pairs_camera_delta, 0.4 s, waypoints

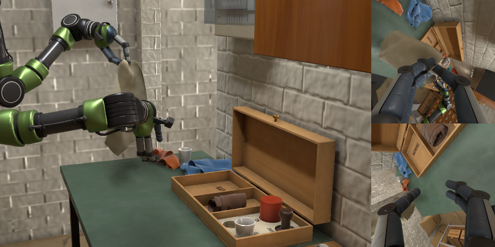R -81 64 1316, 22 66 72, -24 75 -61, 50, tips 0 -34 146, 12 32 146, -12 33 146. L -203 -213 1660, 64 76 -12, 64 -62 -45, 0, tips 0 4 145, 12 -4 147, -12 -1 147. Base. Camera 586, 0 -97 -23

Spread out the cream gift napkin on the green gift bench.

R: position x=-10 y=+8 z=+15 rotation rx=+6.5 ry=+3.8 rz=+0.1 grip=+1 thumb thumb_x=+0 thumb_y=+0 thumb_z=-1 index index_x=+0 index_y=+0 index_z=+0 middle middle_x=+0 middle_y=+0 middle_z=+0 | L: position x=+17 y=-10 z=-80 rotation rx=-1.9 ry=-6.7 rz=-5.6 thumb thumb_x=+0 thumb_y=-24 thumb_z=-15 index index_x=+0 index_y=+21 index_z=-11 middle middle_x=+0 middle_y=+21 middle_z=-11 | base forward=+0 left=+0 turn_left=+0.0
